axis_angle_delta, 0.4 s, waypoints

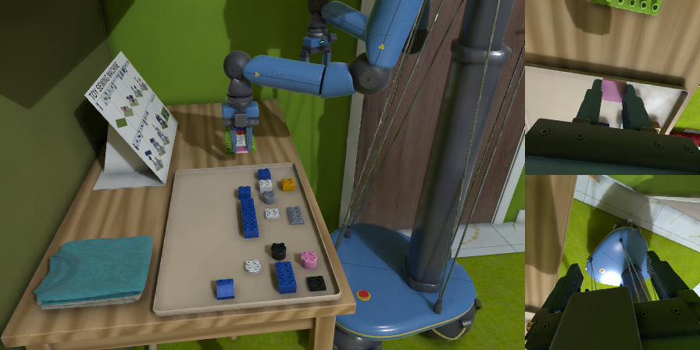R 326 -266 158, 0 0 -100, -63 -78 0, 94. L 476 199 75, 0 1 -100, -96 -30 -1, 31. Base. Camera 194 1153 574, 20 -84 -51, -98 -22 -2

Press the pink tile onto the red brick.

right position: 0.0 0.0 0.0
left position: 4.3 -13.4 0.0; rotation: -0.78 0.18 0.60 0.9; gripper: 0.1
base: 0.0 0.0 0.0
